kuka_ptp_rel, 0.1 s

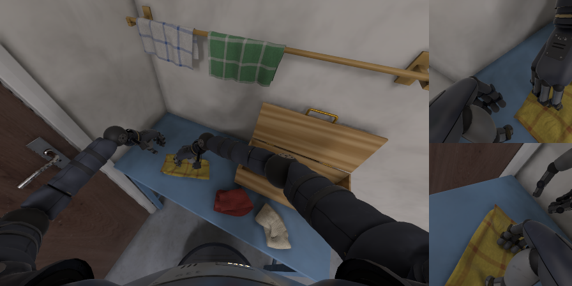R joints 54 -3 -84 44 87 -40 -46, 532 139 17, 0 2 -100, 16 99 2, 54, tips 15 12 124, 21 81 125, 4 82 126, -13 82 122, -28 83 109. L joints 27 44 -35 88 59 -51 -6, 576 261 103, 0 -10 -99, -89 45 -5, 30, tips 15 -24 124, 21 -69 125, 4 -69 125, -13 -70 122, -28 -71 109. Torso joints 775. Base. Head 0 52. Camera 125 0 719, 61 0 -79, 0 -100 0

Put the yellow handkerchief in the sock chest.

R: PTP_REL {A1 -0.06, A2 -0.09, A3 0.04, A4 -0.18, A5 0.03, A6 0.03, A7 -0.15}
R: GRIP(54.4)
